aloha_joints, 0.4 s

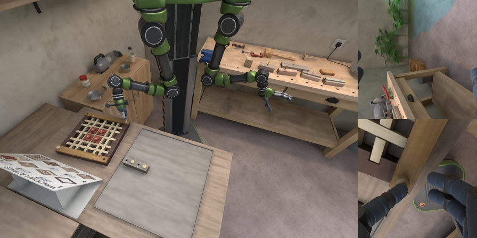R joints 94 -20 135 42 -110 106, 129 -449 72, -2 2 -100, -100 5 2, 23, tips 0 -20 144, 12 20 147, -12 20 146. L joints 43 -14 132 0 -92 0, 401 523 147, 66 62 -42, -30 -28 -91, 126, tips 0 75 145, 12 -74 147, -12 -74 147. Torso joints 662. Base. Camera 915 -400 882, -61 25 -75, 34 94 4
[0.751, -0.249, 2.297, -0.003, -1.605, 0.002, 1.00, 0.000, 0.075, 0.145, 0.012, -0.074, 0.147, -0.012, -0.074, 0.147, 1.646, -0.357, 2.352, 0.730, -1.928, 1.845, 0.18, 0.000, -0.020, 0.144, 0.012, 0.020, 0.147, -0.012, 0.020, 0.146, 0.662, 0.000, 0.000, 0.000]

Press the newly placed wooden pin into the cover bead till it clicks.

[0.752, -0.247, 2.298, -0.002, -1.607, 0.001, 1.00, 0.000, 0.075, 0.145, 0.012, -0.074, 0.147, -0.012, -0.074, 0.147, 1.561, -0.345, 2.412, 0.719, -1.921, 1.956, 0.22, 0.000, -0.025, 0.147, 0.012, 0.020, 0.147, -0.012, 0.020, 0.146, 0.662, 0.000, 0.000, 0.000]
